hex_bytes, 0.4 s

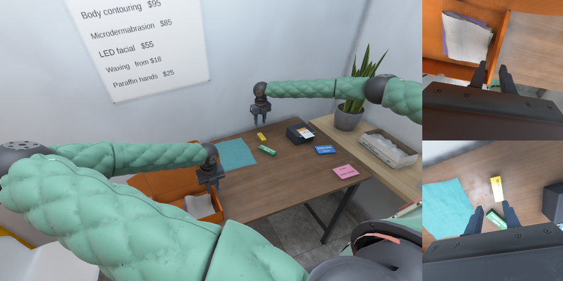R 213 715 998, 0 100 0, 97 0 25, 39. L -77 718 538, 0 100 0, 95 0 30, 28. Base. Camera 856, -7 64 77, 99 12 0

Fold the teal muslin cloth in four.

82B7A081F7FD7FD7E3A5389AB5A7B67FC7F981BB3E800800800
